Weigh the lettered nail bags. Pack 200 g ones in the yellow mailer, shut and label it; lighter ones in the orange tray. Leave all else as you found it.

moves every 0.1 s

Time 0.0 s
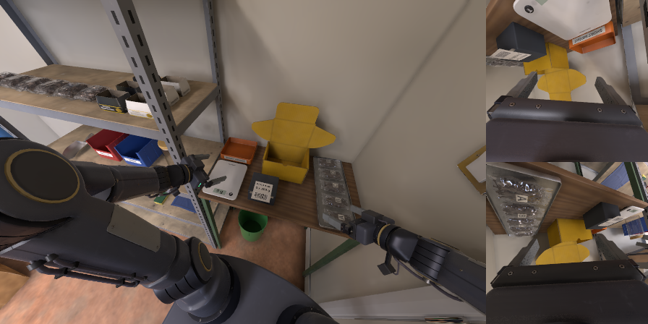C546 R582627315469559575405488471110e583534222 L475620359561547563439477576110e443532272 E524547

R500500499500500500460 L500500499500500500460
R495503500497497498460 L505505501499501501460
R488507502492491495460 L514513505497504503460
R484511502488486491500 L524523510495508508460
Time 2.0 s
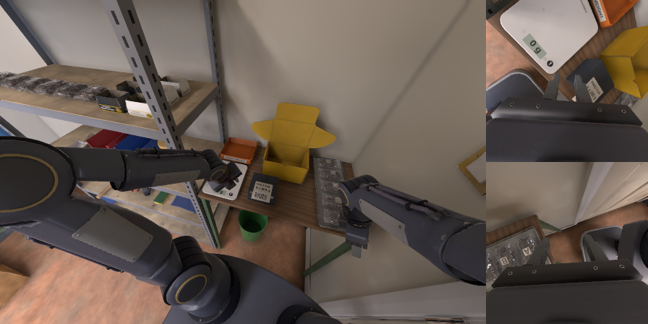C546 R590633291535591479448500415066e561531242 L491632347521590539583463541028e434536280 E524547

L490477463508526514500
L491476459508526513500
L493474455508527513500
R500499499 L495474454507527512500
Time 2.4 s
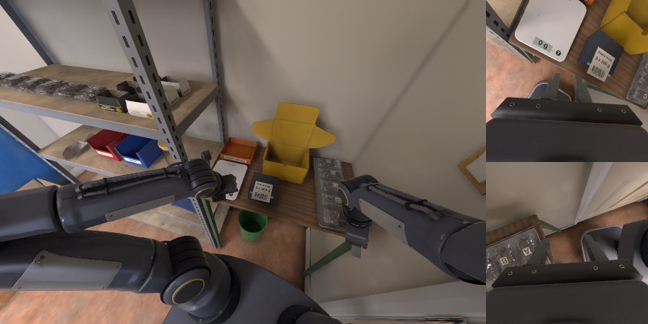C546 R590633291535591479448500415066e561531243 L487621330520588543597478501028e416546265 E524547

L497475452506528510500e455541486
L499479458504524507500
L501484467503518504500
L502491479501511502500
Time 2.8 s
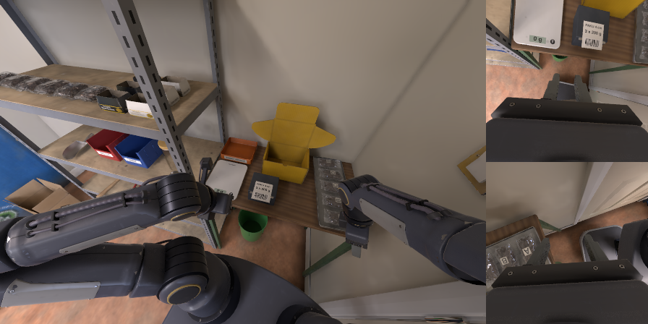C546 R590633291535591479448500415066e562531243 L487614315525587543595487471028e400561261 E524547

L502496490500505501500
hold
hold
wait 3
R500500498 L501499498
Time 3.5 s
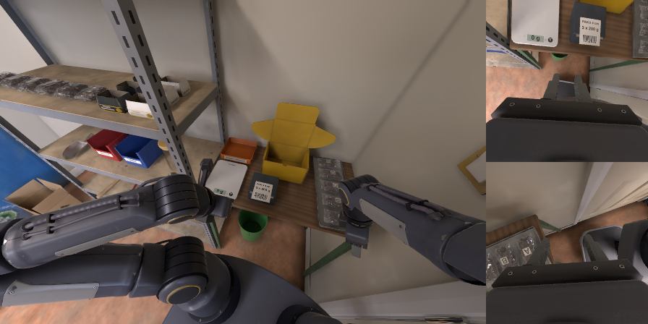C546 R590633291535591479448500415066e561531243 L487613313526587542594488468028e399562262 E524547

hold
R501500499 L501499499
hold
hold
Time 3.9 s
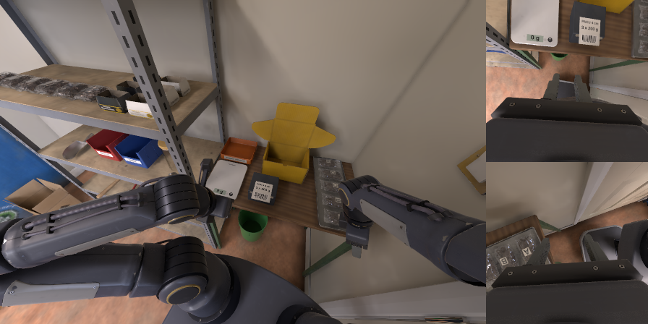C546 R590633291535591479448500415066e562531242 L487613313526587542594488468028e399562262 E524547

B501501501
B508507510
B520517524
B531527537
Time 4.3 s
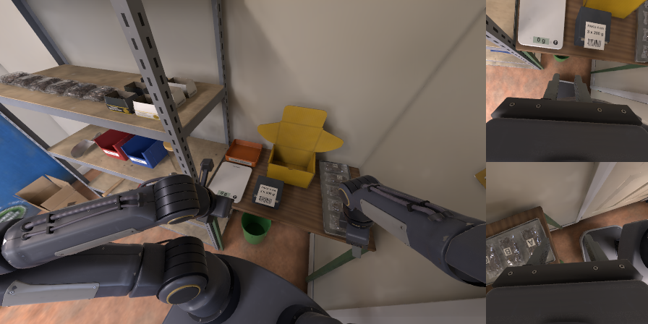C546 R590633291535592480448501415066e562531241 L487613313525587542594488468028e400562262 E524547

B535532542
B535532543
B528526535
B517516521
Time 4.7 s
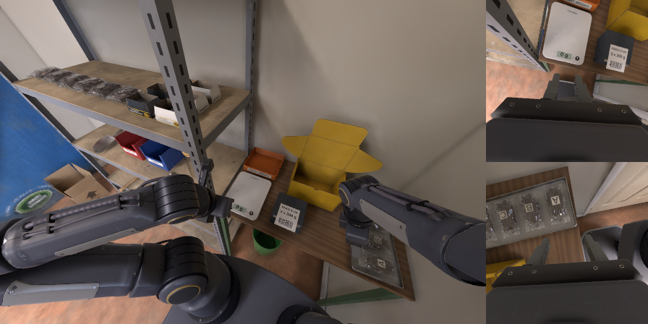C546 R590633290535591479448500415066e562531239 L487613313526587541594487468028e400562260 E524547

hold
hold
hold
hold
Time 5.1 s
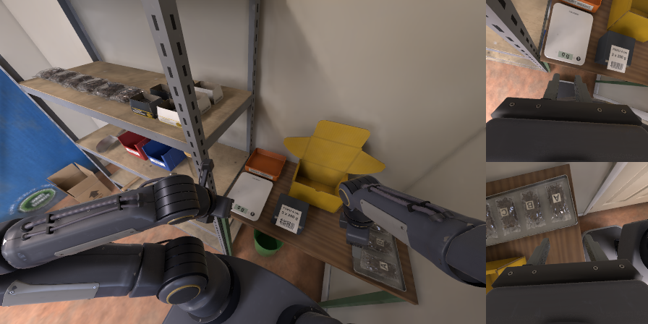C546 R590633291535591479448501415066e562531243 L487613313525587542594488468028e399562262 E524547

hold
hold
R500500499
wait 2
E493501
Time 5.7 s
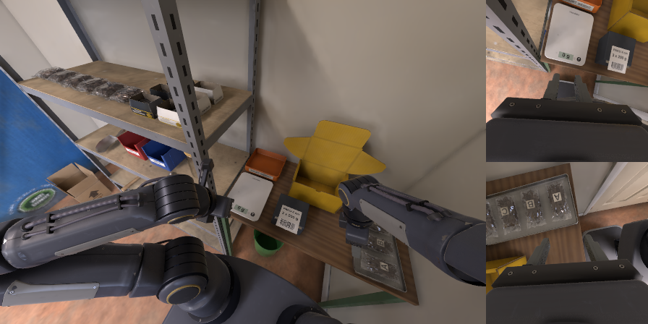C546 R590633291535591479448500415066e562531242 L487613313526587542594488468028e399562262 E524547

E470503
E438507
E407510
E390512
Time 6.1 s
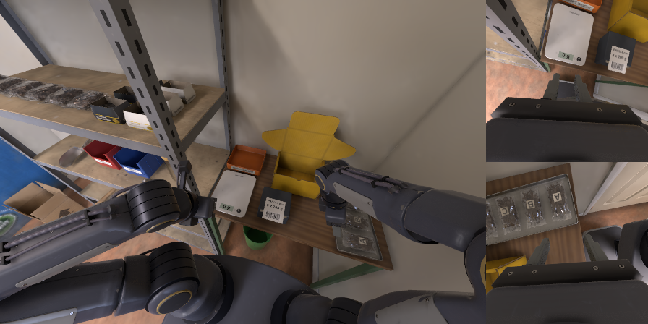C547 R576632308538591487466500406066e558530255 L471612309517587546599488488028e395562240 E513548

E393512
E417509
hold
hold
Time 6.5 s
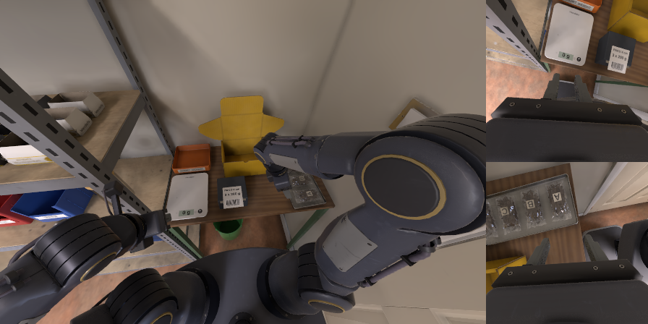C550 R541632331540591502505500400066e545529275 L444612292498587549596488526028e399561200 E490550

hold
hold
hold
hold
hold
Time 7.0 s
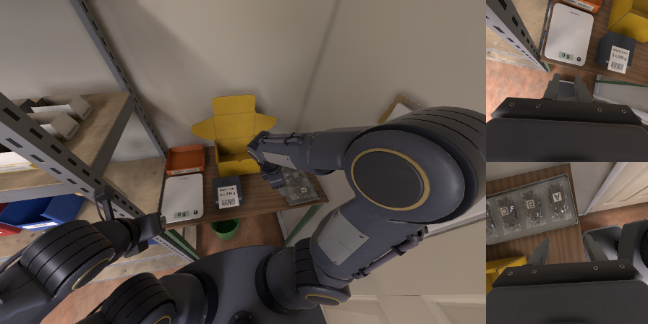C550 R539632332540591503507500400066e544529276 L442612290497587549595488529028e400561197 E489550

R510504502500500500494
R520509505500499500500
R531514508500494501500
R539518510500488503500
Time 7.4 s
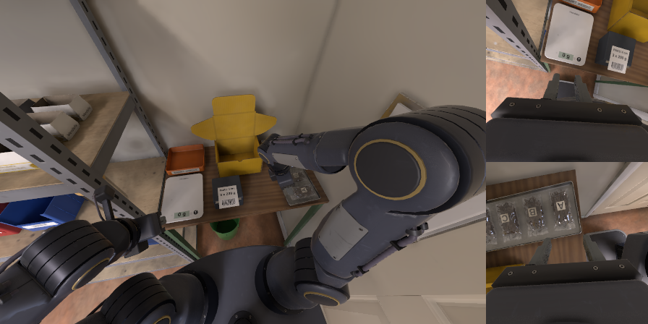C550 R548636335539592506513500401060e546530278 L442612290497587549595487529028e400561197 E489550

R542520511500485504500
R539520510500486503500
R528519507501491501500
R517517504501496500500
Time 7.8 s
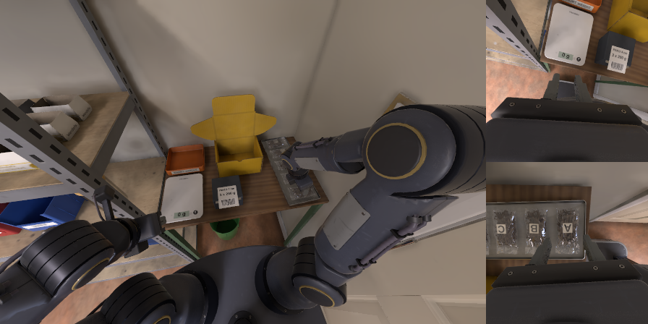C550 R562645339534593512529501404060e552530281 L442612290497587549595488529028e400561197 E489550

R507510502
hold
hold
hold
hold
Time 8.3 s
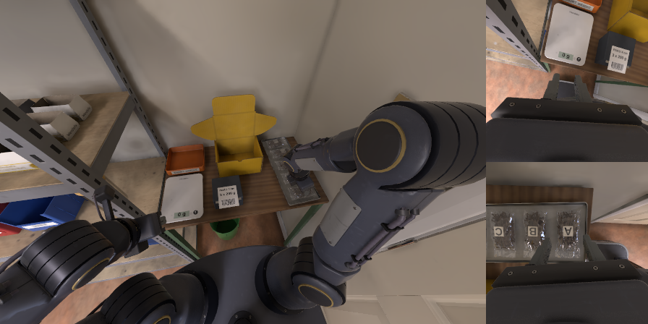C550 R563647339535593512530502405060e550531284 L442612290497587549595488529028e400561197 E489550

R503508500
R506516501
R508520502
R508520502500500500460
